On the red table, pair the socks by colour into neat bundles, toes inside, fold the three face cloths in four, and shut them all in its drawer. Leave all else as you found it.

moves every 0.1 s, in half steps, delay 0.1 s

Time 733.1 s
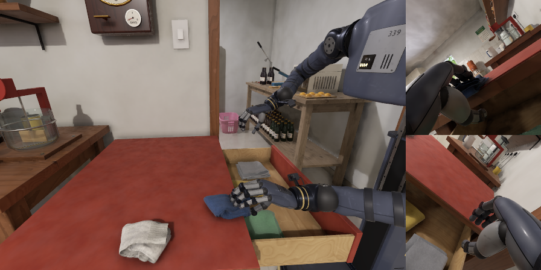C520 R551569452466594495407466485040t515520624i521574625m504574625r487575622l473577609e635514524 L525591356418557497557582503055t515487624i521418625m504416625r487418622l472417609e636559307

L502496500t500496500i500505500m500505500r500505500l500505500
L500496500i500505500m500505500r500504500
L500496500t500496500i500505500m500505500r500505500l500505500
L500496500t500496500i500505500m500505500r500504500
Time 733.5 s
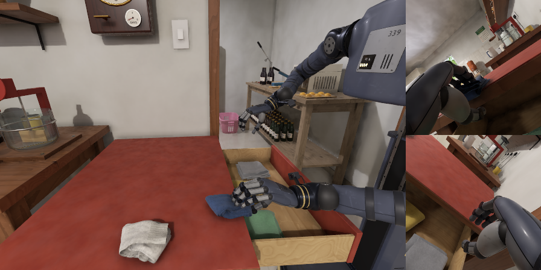C520 R551569452466594495407466485040t515520624i521574625m504574625r487575622l473577609e635514524 L525590356418557497557582503046t515483624i521423626m504421625r487423622l472422609e636559307

L502496500t500496500i500505500m500505500r500506500l500505500
L502496500t500496500i500505500m500505500
L502496500t500496500i500506500m500505500r500506500l500505500
L502496498t500496500i500505500m500505500
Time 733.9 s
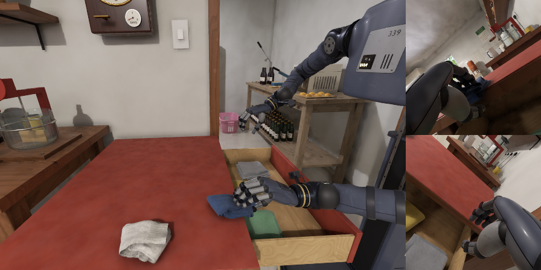C520 R551569452466594495407466485040t515520624i521574625m504574625r487575622l473577609e635514524 L525589356418557497557582503037t515479624i521428626m504426626r487428622l472427609e637559306

L500496498t500496500i500506500m500506500r500506499l500505500
L500496500t500496500m500506500
L502496500t500495500i500506500m500506500r500506500l500505500
L502496500t500495500m500506500r500504500
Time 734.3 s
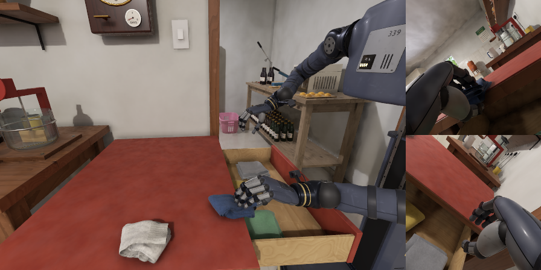C520 R551569452466594495407466485040t515520624i521574625m504574625r487575622l473577609e635514524 L525588355418557497557582502026t515474625i521434626m504432626r487434621l472432609e637559306

L502496500t500495500i500506499m500507499r500505500l500505500
L500496500t500495500m500507499
L500496500t500497500i500502499m500503499r500504500l501503500
Lt500492498i499506499m500504499r500506500l501506500
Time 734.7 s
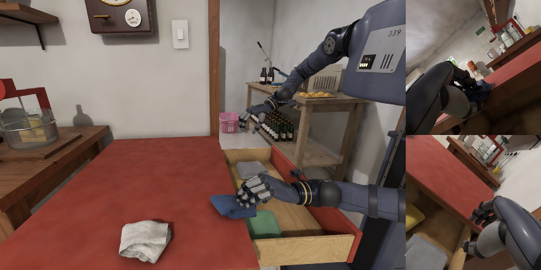C520 R551569452466594495407466485040t515520624i521574625m504574625r487575622l473577609e635514524 L525587355418557497557582503015t516468625i521439625m504437626r487439622l472437609e637559306

Lt501484495i499510498m500506498r500506500
Lt502480492i499512496m500507497
Li500512496m500507497r500504499l500503500
L502502500500500498500t502484494
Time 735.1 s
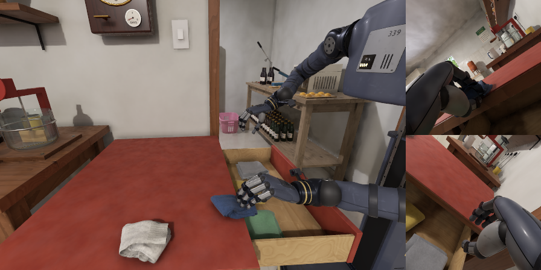C520 R551569452466594495407466485040t515520624i521574625m504574625r487575622l473577609e635514524 L525586355418557497557582502007t516462623i521441625m504439625r487443622l473443609e637559306

hold
Lm501507498
L500502500t501484494i498513496r501503500
hold
Lm500507497l500501500
Lt502483493i499514495m500508497r500503499
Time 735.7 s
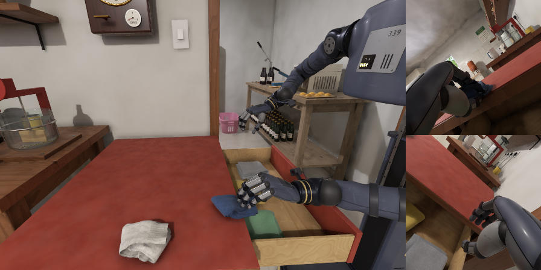C520 R551569452466594495407466485040t515520624i521574625m504574625r487575622l473577609e635514524 L526586356418557497557582502006t515462623i520442626m504441626r487445623l473446609e638559306

Lr500503499
Ll500501500
Lt502482493
hold
Li500514495
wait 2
Lr501503499
L502502500
L508500500
L518498501502500496500r500503499
L528494503502500494500
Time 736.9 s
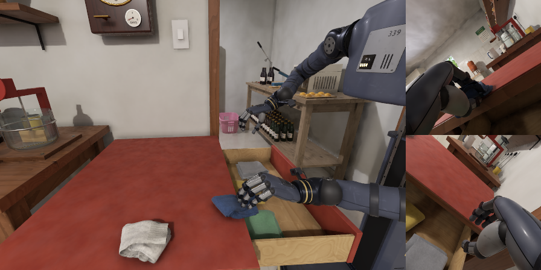C520 R551569452466594495407466485040t515520624i521574625m504574625r487575622l473577609e635514524 L526586356418557497557582502006t516462623i521442626m504441626r488446622l473446609e638558306

L538488505500502494500
L542486507500502492500e529490483
L542484507500504492500e529488481
L540486509500506492500e527488481
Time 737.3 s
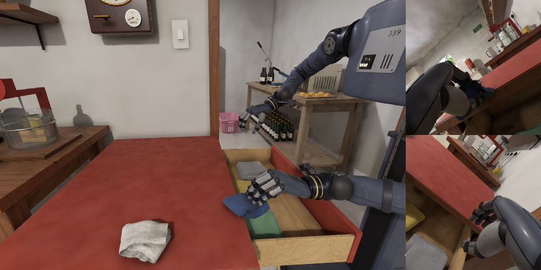C520 R551569452466594495407466485040t515520624i521574625m504574625r487575622l473577609e635514524 L535584357422562498562578502005t516462623i521442626m504442625r487448622l473446609e645557302

L538488509500510492500e523486477
L534488511500518492500
L534490513500524492500l500501500
L530490513498526492500
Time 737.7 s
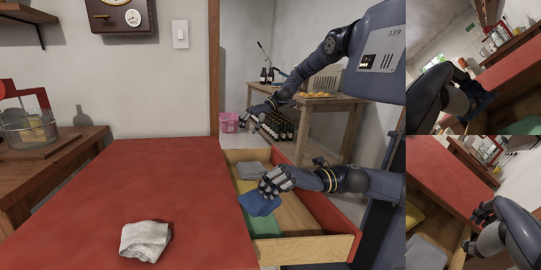C520 R551569452466594495407466485040t515520624i521574625m504574625r487575622l473577609e635514524 L543581359426567506566575496005t516462623i521442626m504442625r487448622l472446609e649553295

L528492515498528492500
L526494515500528494500
L524496515500528494500
L523498517498526496500
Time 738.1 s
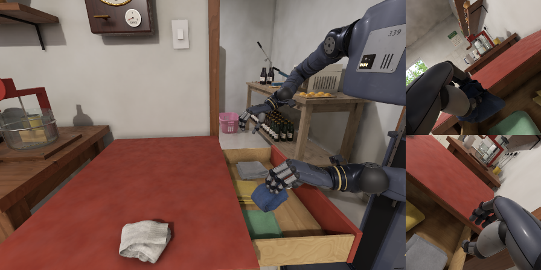C520 R551569452466594495407466485040t515520624i521574625m504574625r487575622l473577609e635514524 L549580363432570519568571481005t516462623i521442626m504442625r487448622l472447609e648547286

L521500519498524498500
L519502521498524498500
L517500521500524496500
L515500523500524496500
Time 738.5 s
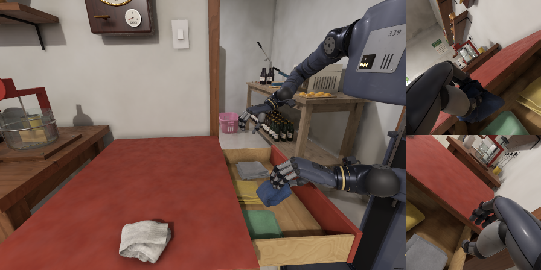C520 R551569452466594495407466485040t515520624i521574625m504574625r487575622l473577609e635514524 L554580367438572530565569468005t517462623i521442626m504442625r487448622l472447609e646544282

L515500523498524498500
L517500525498526498500
L515500525500526498500
L515502527500524498500
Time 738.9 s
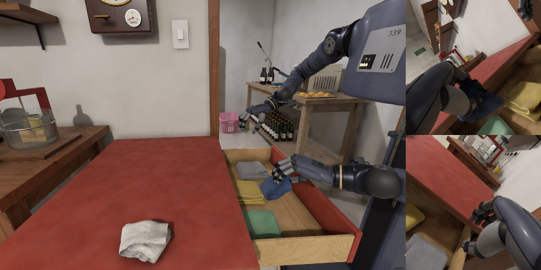C520 R551569452466594495407466485040t515520624i521574625m504574625r487575622l473577609e635514524 L558580373446574540559567456005t517462623i521442626m504442625r487448622l472447609e643542279

L513502528498524498500
L513502528498526498500
L513502528498526498500
L515502531500524498500
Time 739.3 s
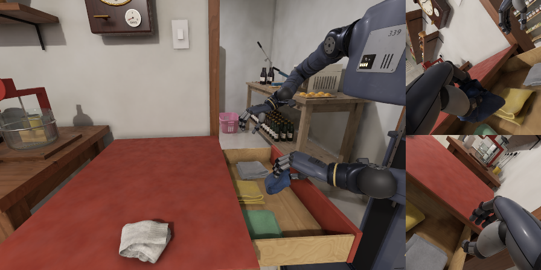C520 R551569452466594495407466485040t515520624i521574625m504574625r487575622l473577609e635514524 L560581378454575548552567447005t517462623i521442626m504442625r487448622l472447609e639541278

L513502530500524500500
L515502532500526500500
L515502534498526500500
L515502536498526498500
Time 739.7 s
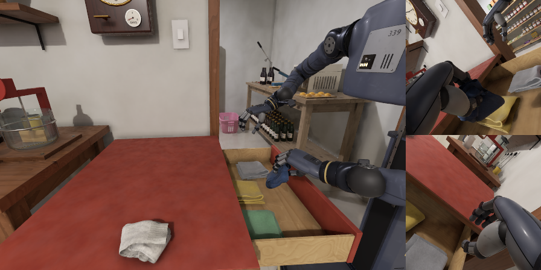C520 R551569452466594495407466485040t515520624i521574625m504574625r487575622l473577609e635514524 L565581386465575556541566437005t518462623i521442626m504443625r487448622l472447609e631542279

L513504538498526498500
L515506542500528500500e465512521
L517506547500528500500e471518529
L516508549498528500500e465518531
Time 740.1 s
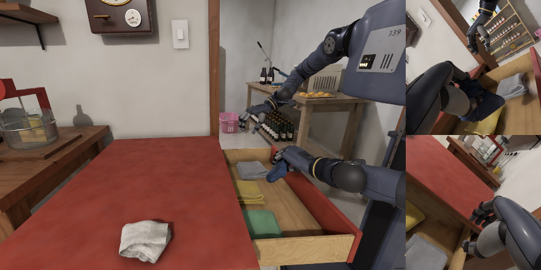C520 R551569452466594495407466485040t515520624i521574625m504574625r487575622l473577609e635514524 L568583395477576561528565429005t518462623i521442626m504443625r487448622l472447609e622543283

L514510548498528500500e461516533
L512512548500526498500e463518535
L513514546500524498500
L511514544500520500500
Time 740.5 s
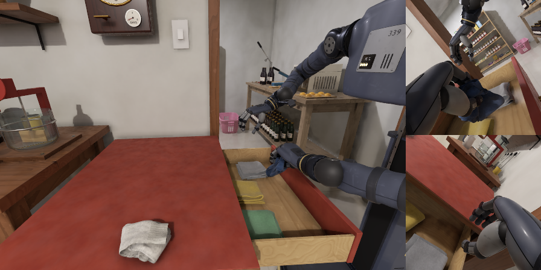C520 R551569452466594495407466485040t515520624i521574625m504574625r487575622l473577609e635514524 L572585406489576564514565425005t518462623i521442626m504443625r487448622l472447609e615547290

L509516542500518500500
L507522538500514500500
L505528534500510500500
L503532528500506500500
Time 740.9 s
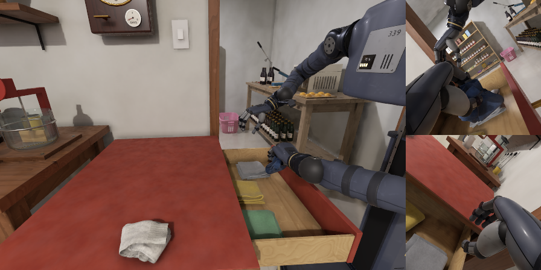C520 R551569452466594495407466485040t515520624i521574625m504574625r487575622l473577609e635514524 L574589414497576564504564424005t518462623i521442626m504443625r487448622l472447609e611551299

L501528520500504500500
L502520512
L500512506
L500506502
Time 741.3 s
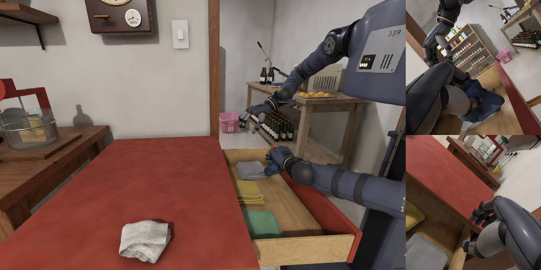C520 R551569452466594495407466485040t515520624i521574625m504574625r487575622l473577609e635514524 L575594418499576565502565424005t518462623i521442626m504443625r487448622l472447609e612553303

hold
hold
hold
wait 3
L500508498496502502500
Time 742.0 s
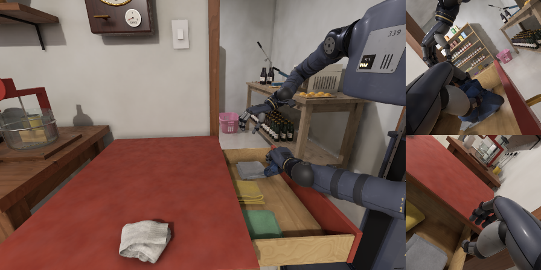C520 R551569452466594495407466485040t515520624i521574625m504574625r487575622l473577609e635514524 L574595418499576565503565424005t518462623i521442626m504443625r487448622l472447609e612553304

L498516496492502502500
L498520496490502500500
L498518496492500500500
L498518496492500500500
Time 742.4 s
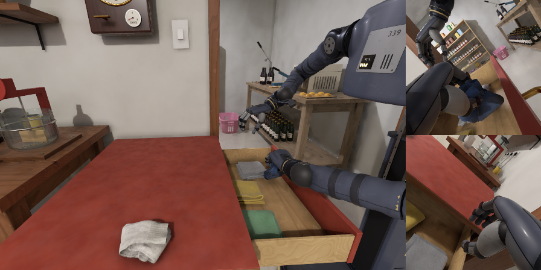C520 R551569452466594495407466485040t515520624i521574625m504574625r487575622l473577609e635514524 L574599418499580560502560420005t518462623i521442626m504443625r487448622l472447609e609552303

L500520494492500500500
L500518490490500500500
L500518486488500500500
L501516484488500500500
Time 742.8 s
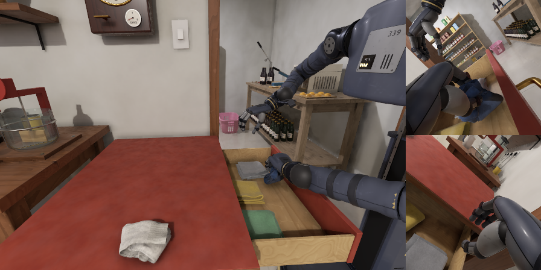C520 R551569452466594495407466485040t515520624i521574625m504574625r487575622l473577609e635514524 L574603415499584554502554416005t518462623i521442626m504443625r487448622l472447609e606551302

L501516482488500500500
L501516482486502500500
L501516484486500500500
L501516484486500500500
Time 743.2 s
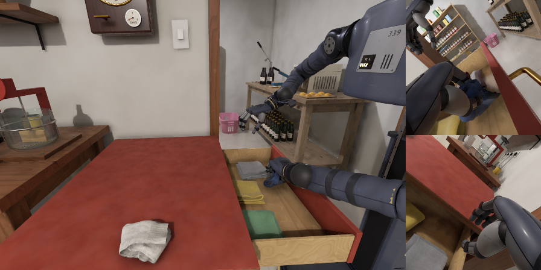C520 R551569452466594495407466485040t515520624i521574625m504574625r487575622l473577609e635514524 L574607412499589546502546411005t518462623i521442626m504443625r487448622l472447609e601547300

L501514484486500500500
L501514484486500500500
L501514484486500500500
L501514484486502500500
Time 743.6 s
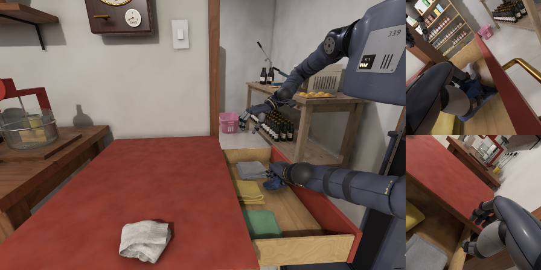C520 R551569452466594495407466485040t515520624i521574625m504574625r487575622l473577609e635514524 L574610408500593536502536407005t518462623i521442626m504443625r487448622l472447609e597544299

L501512484486500500500
L500510488488500500500
L500508492490500500500
L500508496492500500500
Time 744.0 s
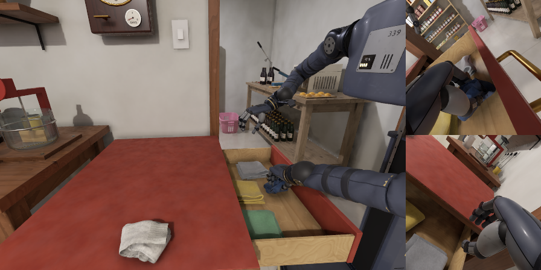C520 R551569452466594495407466485040t515520624i521574625m504574625r487575622l473577609e635514524 L574612405500596528502528404005t518462623i521442626m504443625r487448622l472447609e595543299

L500508496492500500500
L500508496492500500500
L500508494492500500500t499483494i499513495
L500506494t499487496i500511497m500504499r500501500
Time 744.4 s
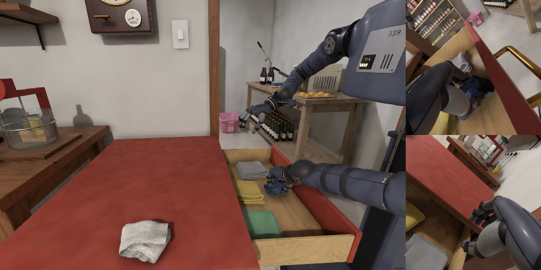C520 R551569452466594495407466485040t515520624i521574625m504574625r487575622l473577609e635514524 L574614404500597523502523403005t518462623i521442626m504443625r487448622l472447609e595543299

L500502494496500500500t499488496i500510497
L500500494496500500500t498491497i500507497m500502499r500498500l500498500
L500500496496500500500t498498499i499501498m500498499r500493500l499493500
L500500496t497504500i500496499m500495500r500489500l500491500
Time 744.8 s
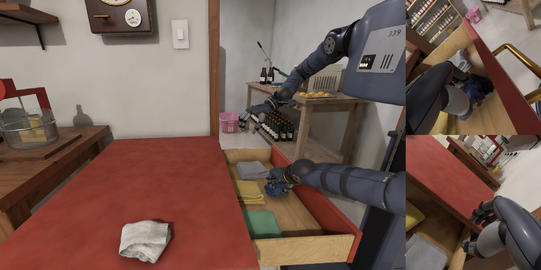C520 R551569452466594495407466485040t515520624i521574625m504574625r487575622l473577609e635514524 L574614402500598520502520402007t518464624i521442626m504442625r487446622l472445609e595543299

L500498496498500500500t497505500l500492500
L500498494496500500500t498507500i500494500m501494500r500492500l500492500
Lt498507500i500495500m501494500l500494500
L500500496496500500500t499506500i500495500m501492500r500495500l500494500
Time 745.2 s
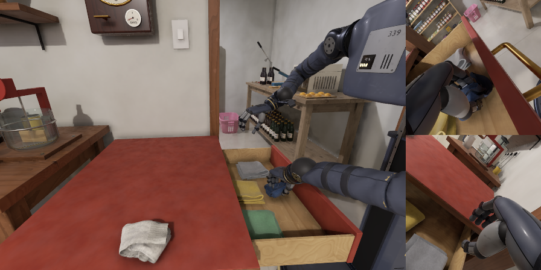C520 R551569452466594495407466485040t515520624i521574625m504574625r487575622l473577609e635514524 L574614401500598518502518402021t515471624i521436625m504436625r487436622l472434609e596543299

L500500496t500504500i500496500r500496500l500495500
L500498496496500500500t501503500i500496500m499497500r500495500l500495500
L500498494t501504500i500496500m499497500r500495500l500495500
L500498494498500500500i500496500r500496500l500496500
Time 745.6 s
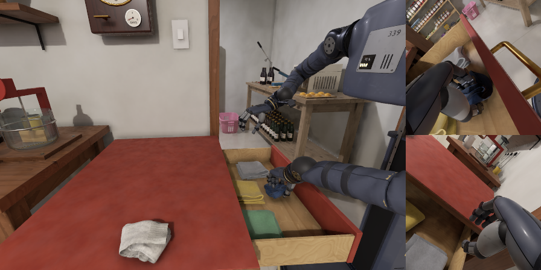C520 R551569452466594495407466485040t515520624i521574625m504574625r487575622l473577609e635514524 L574614400500599515502515401030t515476624i521431625m504430625r487430622l472428609e596543298

L500500496498500500500t500504500i500496500m500496500r500496500l500496500
L500498496t500504500i500496500r500496500l500496500
L500498496498500500500t500504500i500496500m500496500r500496500l500496500
L500498494496500500500t500504500i500496500m500496500r500496500l500496500
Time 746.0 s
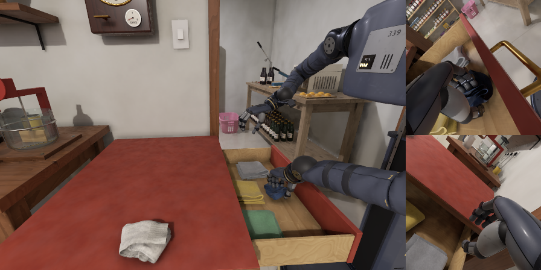C520 R551569452466594495407466485040t515520624i521574625m504574625r487575622l473577609e635514524 L574614399500599514502514401040t515480624i521426625m504426625r487425622l472423609e596543298

L500500494t500504500i500496500m500496500r500496500l500496500
L500500494498500500500t500505500i500496500m500496500r500496500l501496500
L500500494498500500500i500497500m500496500r500496500l501496500
L500498494498500500500t500504500i500496500m500496500r500496500l500496500
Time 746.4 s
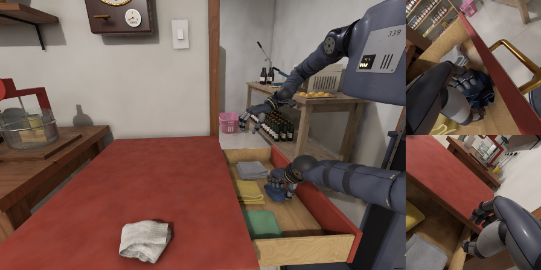C520 R551569452466594495407466485040t515520624i521574625m504574625r487575622l473577609e635514524 L574614398500599512502512401049t515485624i521421625m504421625r487420622l473418609e596542297

L500498494498500500500t500504500m500496500r500497500l500497500
L500498496496500500500t500505500i500496500m500496500r500496500l500497500
L500498496l500497500
hold
